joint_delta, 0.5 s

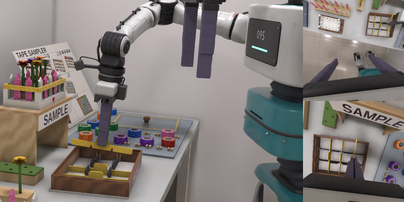R joints 103 29 -114 94 95 -71 77, 500 -141 79, 8 -3 -100, -24 -97 1, 2. L joints 136 46 -102 112 -52 99 -114, 345 188 336, 0 0 -100, 0 -100 0, 128. Torso joints 400. Camera 557 1064 458, -15 -97 -21, -99 14 6

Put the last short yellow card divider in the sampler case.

R497497502495499501499498 L500501500500500500500500
